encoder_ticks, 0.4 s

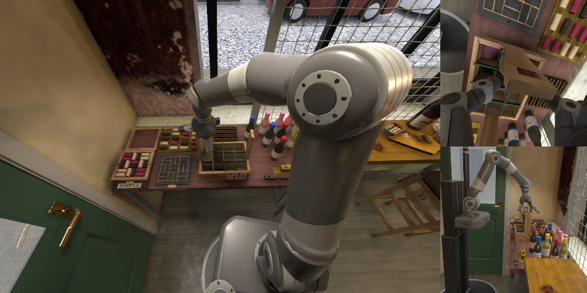R joints -12 19 33 110 -31 57 10, 462 323 1067, 9 5 -99, 88 46 10, 42, tips 0 -34 175, 30 123 158, 0 31 178, -30 118 163. Torso joints 803. Base. Camera 13 171 1663, 59 11 -80, 18 -98 0
1916,2269,2420,3302,1694,2692,2161,42,0,-34,175,30,123,158,0,31,178,-30,118,163,803,0,0,2048

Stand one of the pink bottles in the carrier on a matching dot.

1962,2227,2393,3253,1724,2783,2150,42,0,-34,175,30,124,158,0,32,178,-30,125,157,803,0,0,2048
